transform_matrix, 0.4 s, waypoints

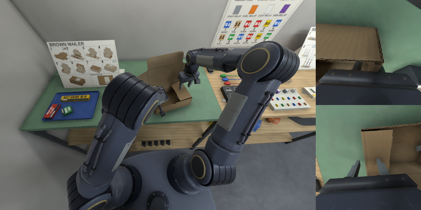R 527 -266 92, 7 1 -100, -18 98 0, 50. L 480 -49 23, 46 11 -88, -18 98 3, 31. Base. Head -9 56. Camera 42 -13 652, 55 -9 -83, -16 -99 0
right matrix: -0.981 -0.180 0.073 0.527 -0.180 0.984 0.011 -0.266 -0.074 -0.003 -0.997 0.092; gripper: 0.050
left matrix: -0.871 -0.175 0.459 0.480 -0.139 0.984 0.112 -0.049 -0.471 0.033 -0.881 0.023; gripper: 0.031
base: 0.000 0.000 0.000
head: -0.158 0.979

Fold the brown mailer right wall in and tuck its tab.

right matrix: -0.888 -0.177 0.425 0.522 -0.160 0.984 0.076 -0.257 -0.432 -0.001 -0.902 0.048
left matrix: -0.863 -0.176 0.473 0.481 -0.137 0.984 0.116 -0.048 -0.486 0.036 -0.873 0.017
head: -0.160 0.978
